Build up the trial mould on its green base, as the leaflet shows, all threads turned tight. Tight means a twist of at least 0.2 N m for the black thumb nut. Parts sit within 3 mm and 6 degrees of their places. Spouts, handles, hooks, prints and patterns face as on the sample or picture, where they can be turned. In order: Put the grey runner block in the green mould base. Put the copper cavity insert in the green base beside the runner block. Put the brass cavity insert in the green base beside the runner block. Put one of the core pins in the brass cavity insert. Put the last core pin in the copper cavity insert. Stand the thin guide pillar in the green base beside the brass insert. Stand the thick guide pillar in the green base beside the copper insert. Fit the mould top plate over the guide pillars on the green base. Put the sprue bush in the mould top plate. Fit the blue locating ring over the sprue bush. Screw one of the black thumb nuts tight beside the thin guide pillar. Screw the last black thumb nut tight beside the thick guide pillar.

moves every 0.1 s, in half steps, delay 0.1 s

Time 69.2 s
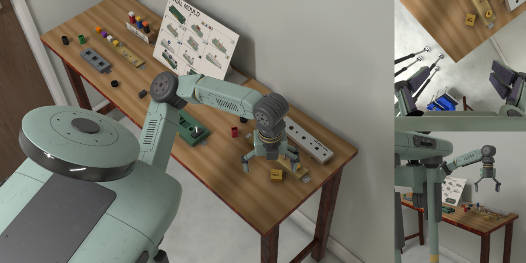C550 R523803463501600501600499502120e455771515

B514542462
B514541462
B513538465
B513537467
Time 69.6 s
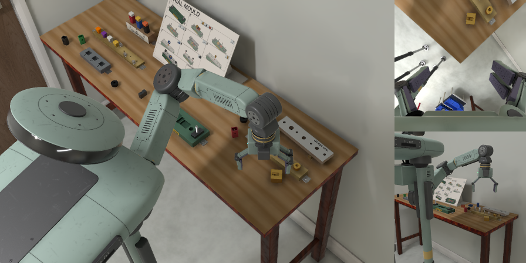C550 R518803464501600501600499491120e457771523

B512536467
B511533470
B510531471
B510529473
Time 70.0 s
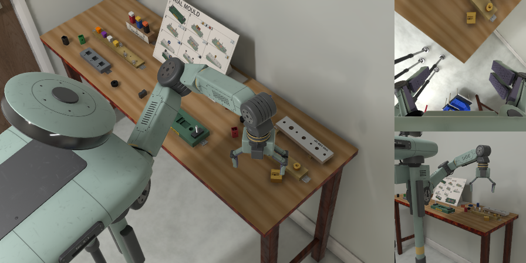C550 R516803465501600501598499482120e460771529

B509526477
B508523480
B506520482
B505517483
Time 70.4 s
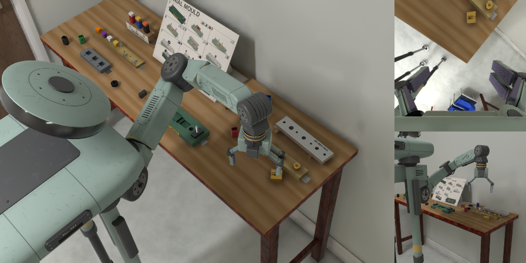C550 R513803466501600501597499475120e462771534

B505514487
B504511490
B503509493
B501505495
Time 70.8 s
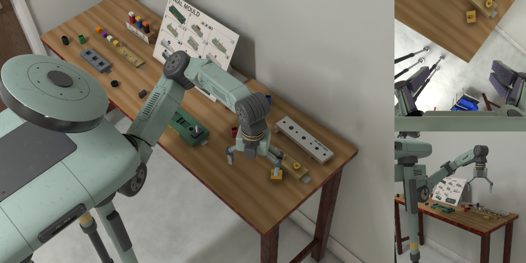C550 R512803466501600500596499471120e464771536

hold
hold
hold
hold
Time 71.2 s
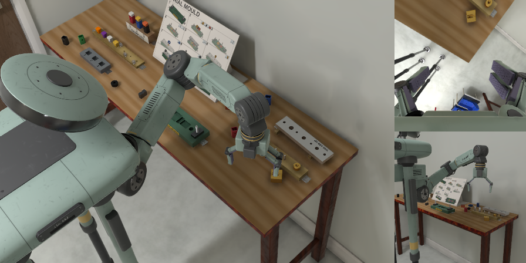C550 R512803466501600500596499471120e464771537

R493500512502504500500
R483498525504508498500
R472498543508514496500e457496526
R461496558512518493500e432482532
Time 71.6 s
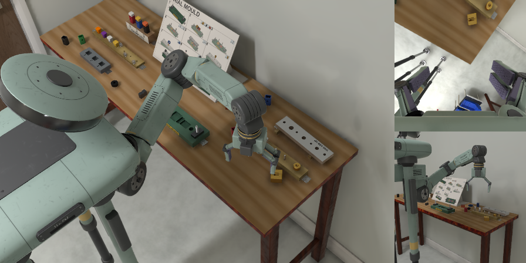C550 R510803469502600502594499467120e462771538

R450496575515524489500e410486539
R444496585517528489500e390488542
R441496593517530487500e380502542
R439494593517530487500e364502535
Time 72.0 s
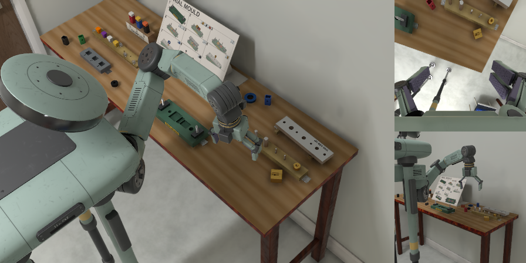C550 R499802485511599512587496450120e444769546

R439494593517530485500e347506526
R442494587515528485500e347512514
R450496575511524487500e360516501
R459498562510520491500e377512490
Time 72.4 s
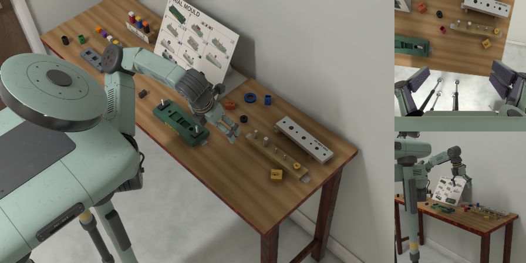C550 R487801504526595519574494433120e414771552

R472498543506512496500e419512490
R481498527
R493498512
hold
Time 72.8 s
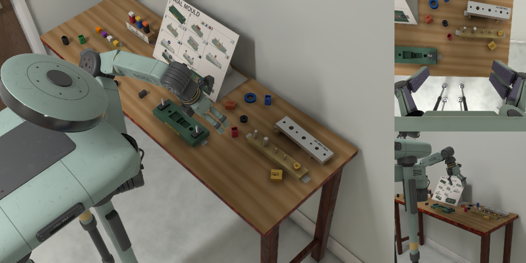C550 R481800512530593520568494427120e395775551

R500500500
hold
hold
R491506511502500500460
R479510525502500502460e459504490
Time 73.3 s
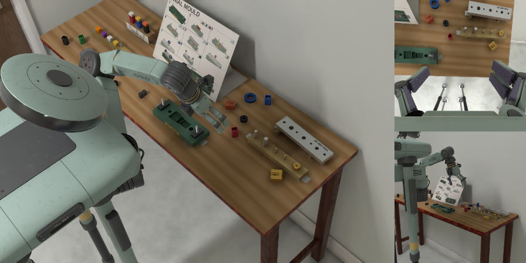C550 R481800512530593520568494427120e395775551

R464518544502498504460e431506482
R451522559504498506460e410506469
R438530573506498508460e400520463
R430532584508496508460e397520453
